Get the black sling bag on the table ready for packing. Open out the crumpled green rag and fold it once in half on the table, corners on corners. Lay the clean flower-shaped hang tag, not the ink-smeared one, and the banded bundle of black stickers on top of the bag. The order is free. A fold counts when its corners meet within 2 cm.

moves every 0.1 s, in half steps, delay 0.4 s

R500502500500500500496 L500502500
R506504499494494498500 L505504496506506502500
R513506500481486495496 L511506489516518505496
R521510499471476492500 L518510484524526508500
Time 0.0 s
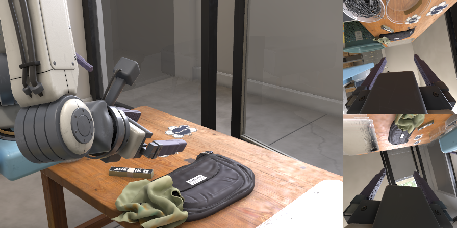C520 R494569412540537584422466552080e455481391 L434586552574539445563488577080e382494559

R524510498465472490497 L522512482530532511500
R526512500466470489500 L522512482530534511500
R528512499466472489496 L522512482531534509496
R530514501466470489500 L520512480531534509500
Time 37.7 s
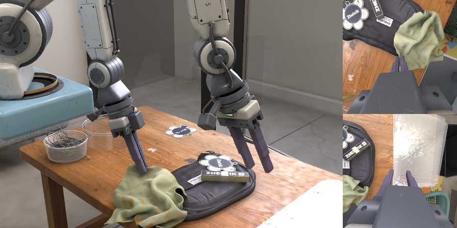C520 R542605446537593504563478425036e497476441 L482627487531595489466500406003e447496495

R483506561490456497500 L473502600522506494500
R485506559491456495500 L477504601524508496500
R483508558491456495500 L483506601522512497500
R483508558491456495500 L487510601522514497500
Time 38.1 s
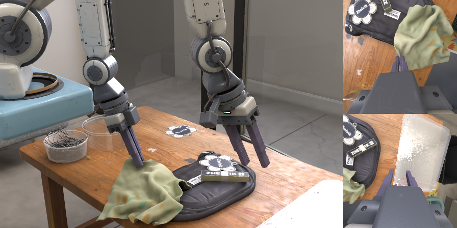C520 R540605453537593507576475440036e496477445 L478627499534594495463509407003e446496501

R483506561489456494500 L494512602520516498500
R483506561489456494500 L500512601518516499500
R483506561489456494500 L505512598517518501500
R485506559491456495500 L509512593519516502500
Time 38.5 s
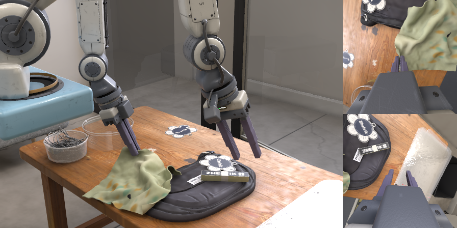C520 R537606463537592511588470462036e496477450 L475628516536593505458521412003e446496511

R485506559491456495500 L515512588516516502500
R485506559491456495500 L520512582516514502500
R485506559489456494500 L524512580513514503500
R483506561491456493500 L525512578513514503500
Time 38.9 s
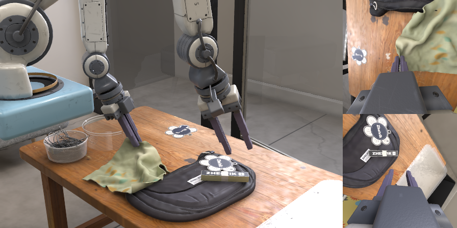C520 R535607473536592515593465488036e494478457 L476629532537592511450530419003e444499523

R482506559491456493500 L528512578512514504500
R482506559491456493500 L526512574512514504500
R485506559491458493500 L518508552
R484506556492460494500
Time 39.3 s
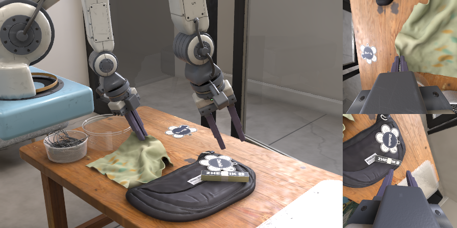C520 R532607483535592519592462514036e492479462 L479631546537592515443535426003e442502530

R489506540494470495500 L503502510
hold
hold
hold
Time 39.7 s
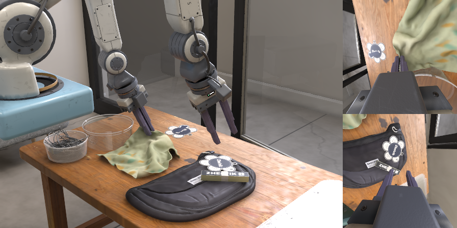C520 R529608493534592522583460538036e490480468 L483632555536592518438538431003e441504535

hold
R474508530496496505500
R449514559493492509500
R431520583491490515500
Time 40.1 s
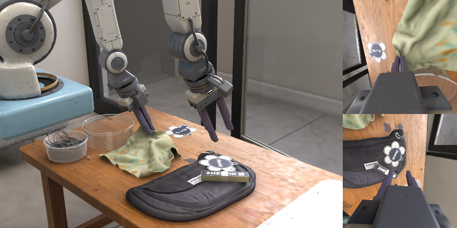C520 R529608496533591523580460545036e490481469 L483632556536592518438538431003e441505535

R427524585492492519500
R440522570495494519500
R455518551498498516500
R468516538497500513500
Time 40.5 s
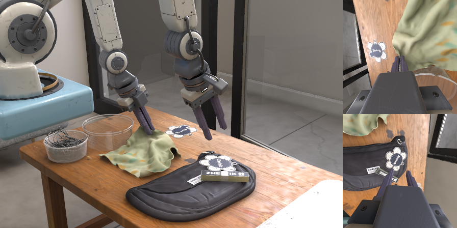C520 R522610503529593521580465549036e487482475 L483632556536592518438538431003e441505535

R473516535500500513500
R470518535502502514500
R464526543504504521500
R458534548506508528500
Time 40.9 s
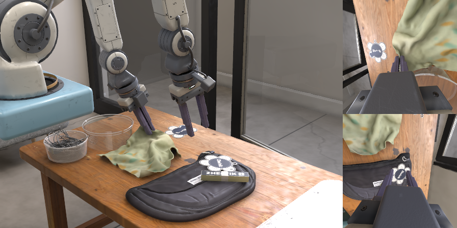C520 R514613513519596519582474551036e483484481 L483632556536592518438538431003e441505535

R458542551510512533500
R461546543511516534500
R469548537514518534500
R476542527514518531500
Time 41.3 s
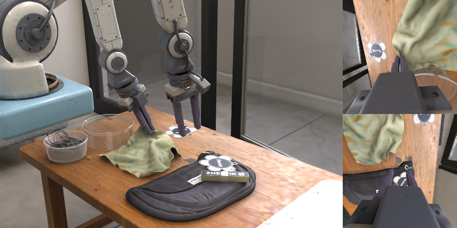C520 R508617520509598519585482549036e483488485 L483632556536592518438538431003e441505535

R487528517511512521500
R493514509
hold
hold
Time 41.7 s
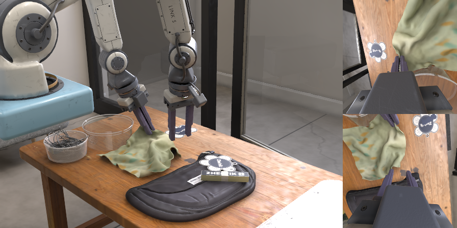C520 R503624526492596526592497540036e487497488 L483632556536592518438538431003e441505535

hold
hold
hold
R500502497
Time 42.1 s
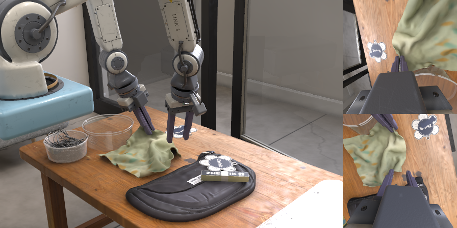C520 R502626527488595529593500537036e489499487 L483632556536592518438538431003e441505535

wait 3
R508516516500512500495
R514528531500524500492
R513540538498530499500
R510540533500526500500
R500538520500516500500
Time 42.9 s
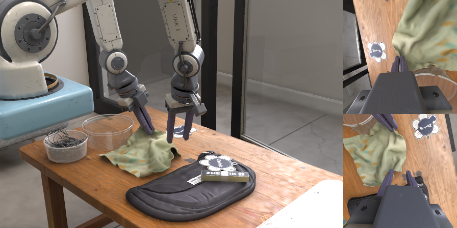C520 R502626528489595529593500536031e489499488 L483632556536592518438538431003e441505535

R492534507500508500500
R487532500
R487530497
R490526500
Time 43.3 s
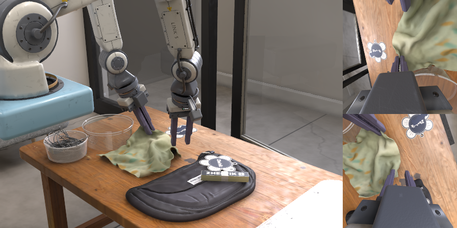C520 R504633533493595530598500522028e488506491 L483632556536592518438538431003e441505535

R493522499
R497516500
hold
R500504500
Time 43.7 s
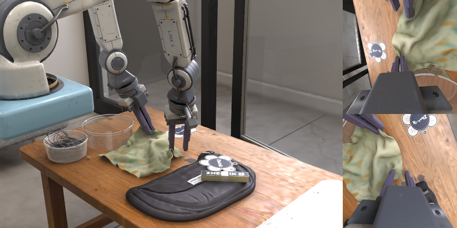C520 R502637533494595530598500521028e488509493 L483632556536592518438538431003e441505535

hold
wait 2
R500506500
R500508500500500500493
hold
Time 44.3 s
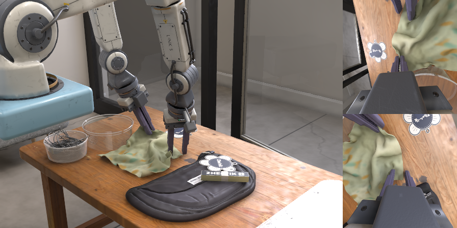C520 R501639533494595530598500521028e488511494 L483632556536592518438538431003e441505535

hold
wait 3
R500506500501500498497
hold
hold
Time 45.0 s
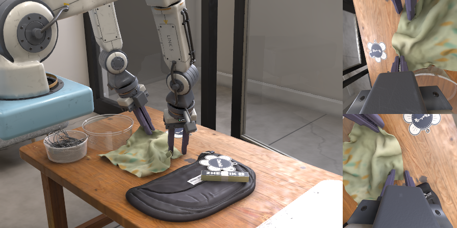C520 R501639533493595530598501521021e488511493 L483632556536592518438538431003e441505535

hold
hold
hold
R500508500500500500492
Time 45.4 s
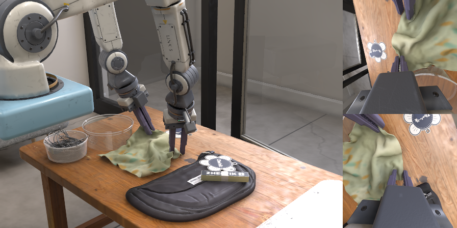C520 R501639533493595531598500521018e488511493 L483632556536592518438538431003e441505535

hold
hold
hold
R500508500498500499496
hold
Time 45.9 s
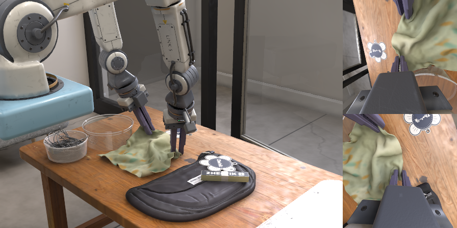C520 R501639533493595531598500521010e488511493 L483632556536592518438538431003e441505535

R503508500498500499504
hold
R500506500500500500495
hold
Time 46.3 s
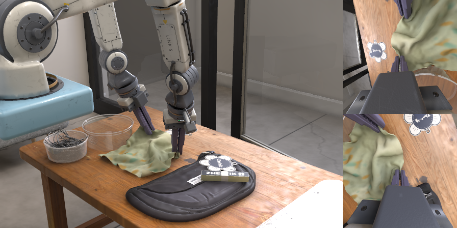C520 R501639533493595530598500521003e488511494 L483632556536592518438538431003e441505535

R504496498
R510480497
R512472497
hold
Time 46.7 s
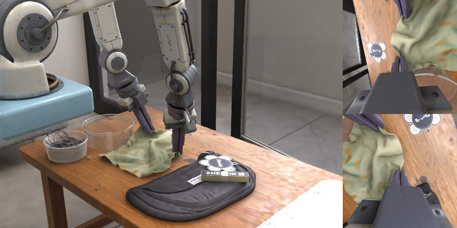C520 R501639533494595530598500521002e488511493 L483632556536592518438538431003e441505535

R504492498
hold
hold
hold
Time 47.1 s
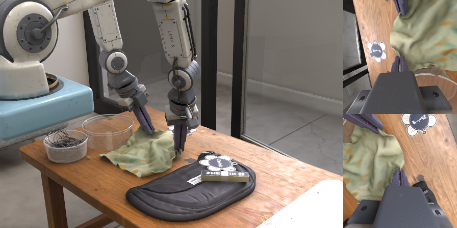C520 R503635533494595530598500521002e488508492 L483632556536592518438538431003e441504535

R506500499495490491500 L503504500501502498500
R511500499489480479500 L506504502
R517498498488472470500 L508504503503502500500
R521496499489470466500 L508502503
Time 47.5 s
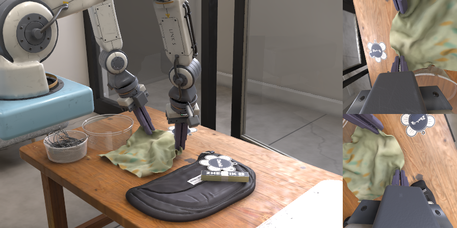C520 R503635533494595530598500521002e488508492 L483632556536592518438538431003e441504535

R521496499489470466500 L509502502503502500500
R521496499491470465500 L509502502
R521496499495472468500 L508502503501502498500
R518496499498472473500 L506502502501502498500
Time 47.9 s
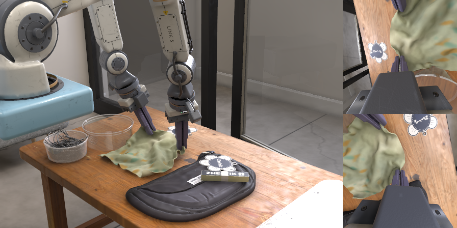C520 R506634532503597524593488534002e485506494 L484632556536591518437539432003e442505535

R520498498501474476500 L506502502
R521498499506474476500 L506502502503502500500
R521498499512474479500 L508502503
R520496500515474484500 L508502503503502500500
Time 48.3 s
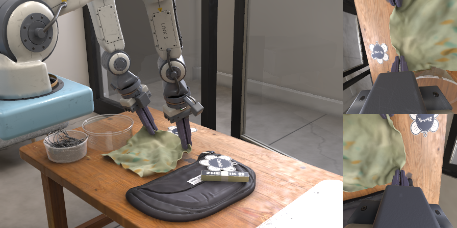C520 R509633532517596522583474550002e482505496 L485632557537591519437540433003e442506535

R516496499513480490500
L503502502500502500500
L502502501
hold
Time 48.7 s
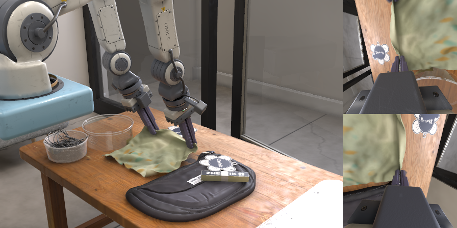C520 R513633532526592529570462560002e483505495 L486632557538591520436541434003e442506534

hold
R500498497 L497498498
R493478487502500497500 L491478485500500497500
R484456475505500494500 L484454472502500494500
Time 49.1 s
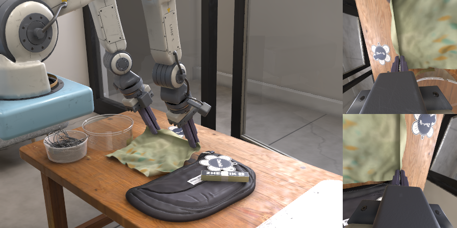C520 R514632532526591533567458562002e485505494 L487632557538591519436541435003e442506535

R472442461509500492500 L476440459502500491500
R463442453509498492500 L466440449502500491500
R452452448509498495500 L457452444502500491500
R445464444510498497500 L450464441502500491500
R437480444511498499500 L444480439503500492500
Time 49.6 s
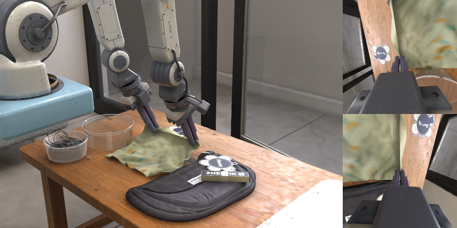C520 R512627529528589535566456561002e483499492 L485628554540590520437542435003e441500532

R433496446511498499500 L441494439503500492500
R432514450513498500500 L440512441503502492500
R433528456513498500500 L439528445505502491500
R439540465513498500500 L444540454505500491500
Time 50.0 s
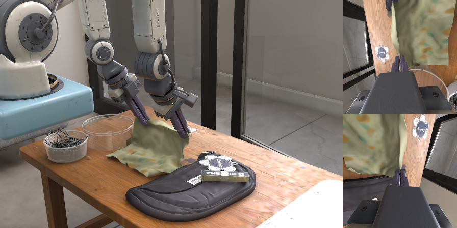C520 R504619521530586540564450559002e481492489 L478619545544587520439546435003e439492527

R445546473511498499500 L451544462503500492500
R454552482511498499500 L459548471503500492500
R464552487510498500500 L464548477502500494500
R475538493 L478536486502500494500
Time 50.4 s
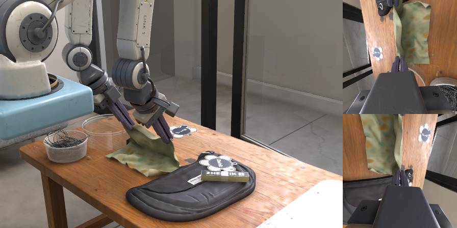C520 R493621512530583547563446556002e482498493 L468621535548585522441550437003e443497523

L488520493
R496508499
hold
hold
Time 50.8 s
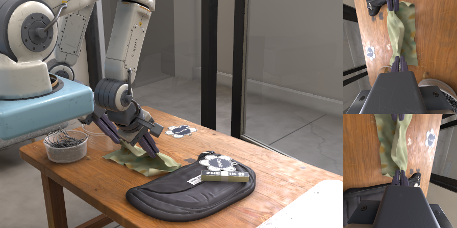C520 R486629509530580552562443553002e482512498 L461629530552582523443553437003e448508521

hold
R499516502 L494512495498500503500
R497528500497502500500 L489520491498500506500
R496532495 L484526488497500508500
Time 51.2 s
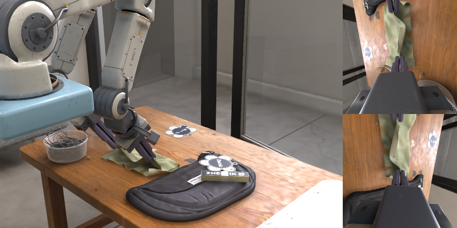C520 R485631509529580552562442553002e482513499 L460630530553582524444554438003e449510521

R497526488 L484524488497500508500
R498518480498500499500 L489518489
R497512475 L490514490498500503500
R498506470498502499500 L492512491498500503500
R498506470500502497500 L492510491
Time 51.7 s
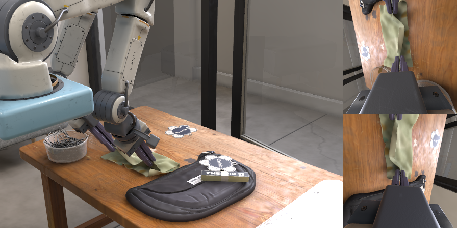C520 R484634509530581551563443553002e482517500 L458633528550584523442552437003e449512520

R498506470 L492510491499500504500
R499506472500500497500 L492510491
R499504479498500499500
hold
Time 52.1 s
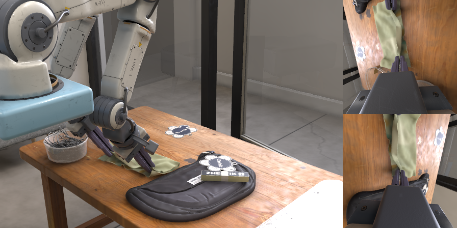C520 R484636505530581550563443553002e484520499 L457635527548585521441549436003e450513519

hold
hold
hold
R501500498 L492504494499500502500
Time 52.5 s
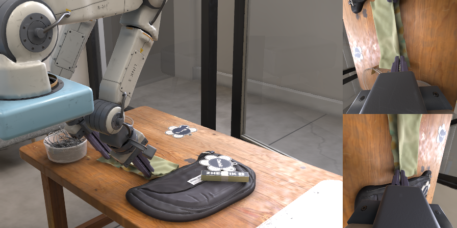C520 R483637500531581550562443553002e486523498 L456636525547586521440548436003e451514518

R500500497497500500509 L490504487499500502509
R500500497 L486504482
R498500496497500500510 L487502485500500503510
R498500499497500500506 L491500488500500503506
R498498499497500500503
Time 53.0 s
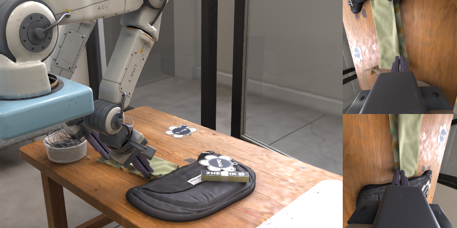C520 R483636500531581550562443554003e486522498 L455636524547586520440548436004e451514517

R500496500 L498498499500500500506
R498494499 L498494499
R495484491 L492482497
R491472485499500502500 L486470495499500502500
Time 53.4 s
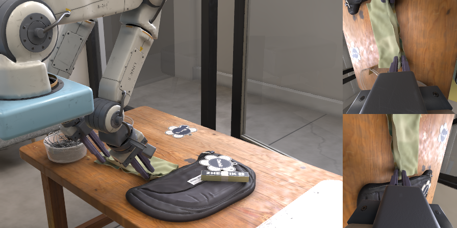C520 R483636500531582548562444555011e486521498 L453636522545587521439547436010e451514514

R497464485491500505500 L483462499498500506500
R504462488481500511500 L487460507494500511500
R516462495474500518500 L491462518492500517500
R521464499470500519500 L494464524490500520500
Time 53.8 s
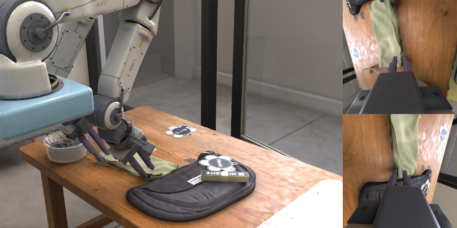C520 R483633498531582548563445555016e486519498 L452634522545587520439547436016e451511514

R518472499476500514500 L495474519492500517500
hold
R504496498
hold
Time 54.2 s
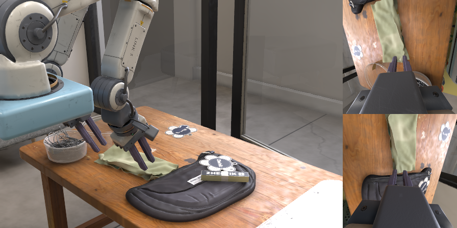C520 R484627497524590537567457561016e484501492 L450627524538591517436539434016e446499518

hold
hold
hold
R493514525499500502500 L510512513498500509493
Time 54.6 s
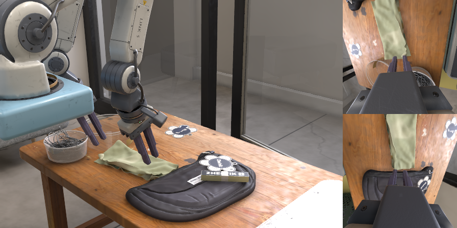C520 R486625497520593532568463564016e483495490 L450625525534593515434535433016e443495520

R489526550498500503500 L520522526499498517484
R484534569496500505500 L527528534497498523500
R483538571496500505500 L525532532496498525500
R487540556 L519536525494500521500
R491542538499500504500 L512540517495500516500
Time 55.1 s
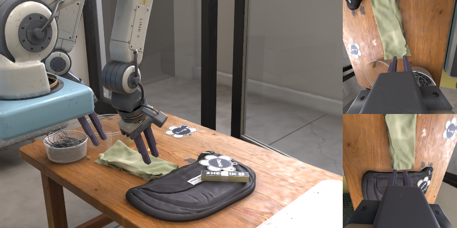C520 R485626500520593531568464564016e481496492 L451626527531594515433533433000e443495521

R496542522 L505544506495500514500
R499538514 L497544500494500511500
R499528507 L489532491495500509500
R499516504 L481520485495500506500
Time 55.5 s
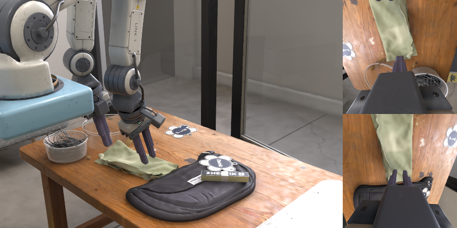C520 R483633510518594529569467564016e476501498 L455632532519597513430522432000e443497524

L475508480495500506500
L472506478495500506500
L472504478496500505500
L472504478496500505500
